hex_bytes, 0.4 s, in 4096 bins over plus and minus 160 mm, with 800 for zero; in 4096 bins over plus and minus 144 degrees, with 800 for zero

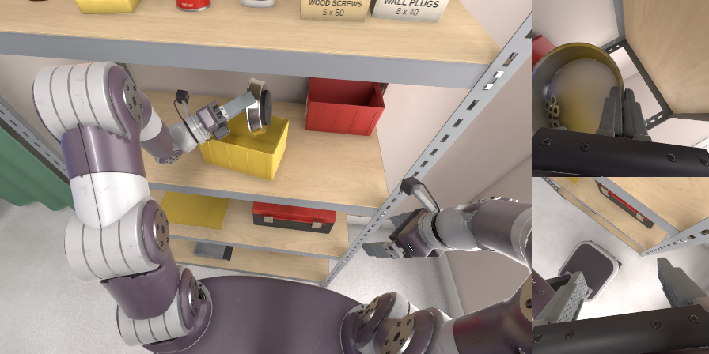R 265 520 219, -25 92 31, 78 0 63, 94. L -41 363 493, 85 -23 47, 13 -78 -61, 6. Camera 610, 0 81 59, 100 0 0

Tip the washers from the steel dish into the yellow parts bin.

8048028038008008000008497B47777BB85C78BFFF
